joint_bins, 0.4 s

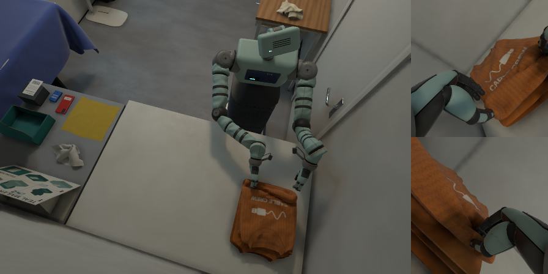R joints 82 14 -46 63 29 -80 84, 732 22 79, 38 -1 -93, 93 -2 38, 3, tips 12 33 102, 16 49 105, 4 49 105. L joints 78 15 15 73 47 -117 35, 716 210 183, 8 -1 -100, -99 14 -8, 28, tips 13 -19 105, 18 -60 105, 3 -60 106. Torso joints 156. Base. Camera 1067 -181 1315, -41 -6 -91, -17 99 1

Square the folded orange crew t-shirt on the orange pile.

126 130 129 136 130 123 128 0 128 128 128 128 127 128 128 128 128 128 128 128 129 128 127 128 89 128 128 128 128 128 128 128 128 128 128 128 128 128
